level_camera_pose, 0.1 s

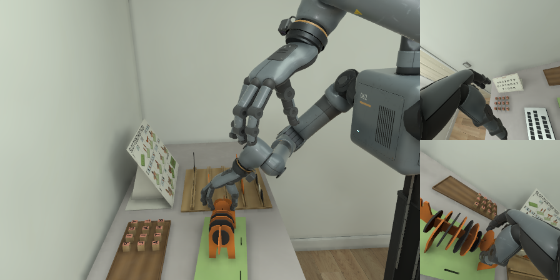R 17 562 923, 0 100 4, -97 -1 26, 63, tips 16 16 124, 26 79 125, 6 111 123, -18 107 120. L 89 168 524, 0 100 0, 86 0 52, 96, tips 17 13 122, 29 -106 123, 6 -107 125, -18 -107 121. Base. Camera 701, -2 34 94, 100 4 0
R504641481500600504403499526063t500500500i500500500m500500500r500500500 L522542381500600500586500552096t500500500i500500500m500500500r500500500 B500500500

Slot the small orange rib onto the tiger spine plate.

R504643481500600504403499526047t501502500i500498500
